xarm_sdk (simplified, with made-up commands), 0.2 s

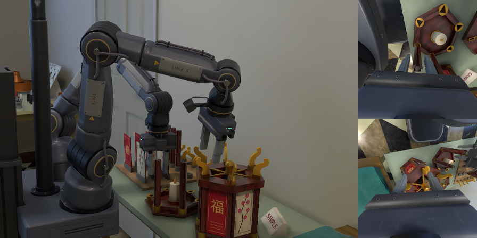R 322 -408 292, 1 29 -96, 1 96 29, 56. L 304 -131 155, 0 0 -100, 98 -17 0, 37. Base. Camera -312 -1381 642, 47 85 -22, 88 -48 2
right.set_servo_cartesian([321.7, -407.9, 291.7, 162.9, 0.3, 179.3])
right.set_gripper_position(434)
left.set_servo_cartesian([303.5, -131.5, 155.1, -179.9, 0.3, 79.9])
left.set_gripper_position(287)
base.move(0.0, 0.0, 0.0)

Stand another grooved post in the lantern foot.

right.set_servo_cartesian([321.5, -407.9, 291.7, 162.9, 0.3, 179.3])
left.set_servo_cartesian([304.6, -131.2, 184.9, -179.8, 0.7, 80.0])
left.set_gripper_position(326)
base.move(-0.1, -0.1, 0.0)
